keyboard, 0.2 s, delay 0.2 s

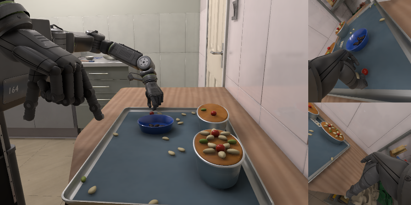R -128 108 322, 0 100 0, 100 0 -7, 61, tips 12 -11 103, 13 89 104, 5 36 62, -8 33 55, -18 33 50. L -17 319 988, 0 100 0, -34 0 94, 17, tips 14 -19 91, 14 -60 92, 6 -37 62, -9 -34 55, -18 -33 50. Base. Camera 1273, -1 28 96, 100 2 0

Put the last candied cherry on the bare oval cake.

R> x1 L> f11 x1
